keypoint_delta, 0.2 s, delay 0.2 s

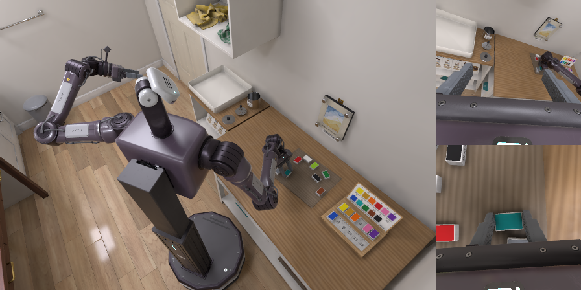R 245 1231 759, 36 85 -39, -74 0 -68, 44. L -464 718 1035, 84 48 24, 44 -36 -82, 110. Base. Camera 1260, -9 78 62, 99 11 0

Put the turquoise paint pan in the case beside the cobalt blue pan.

R510462486495499495502499503 L500500500500500500500500500 B500500500
